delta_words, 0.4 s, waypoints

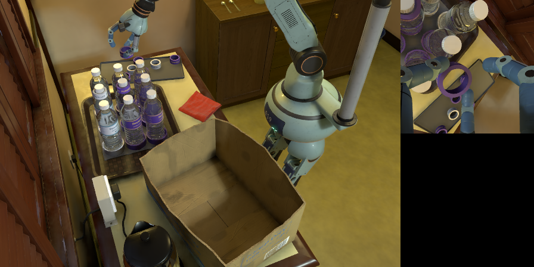R -271 742 1113, -51 86 -5, -51 -25 82, 49, tips 0 -34 146, 26 15 145, -29 17 146. Base. Camera 1021, 0 73 69, 100 0 0

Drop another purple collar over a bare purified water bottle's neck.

R right 1 down 4 near 22 ccw 2 close 3t500502499i500501500m502497499 B500500500
